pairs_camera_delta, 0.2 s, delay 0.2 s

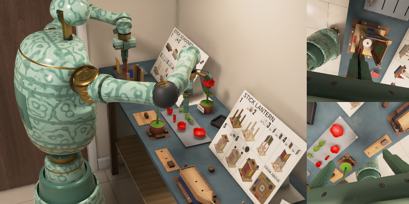R 137 2 1769, 0 86 51, -11 51 -85, 110. L -149 -220 2229, -2 86 52, 93 -17 31, 3. Base. Camera 1143, 0 -86 -51

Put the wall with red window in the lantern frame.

R: position x=+0 y=+0 z=+0 | L: position x=-1 y=+56 z=+33 rotation rx=+0.0 ry=+0.1 rz=-0.1 grip=-3 | base forward=+0 left=+0 turn_left=+0.0
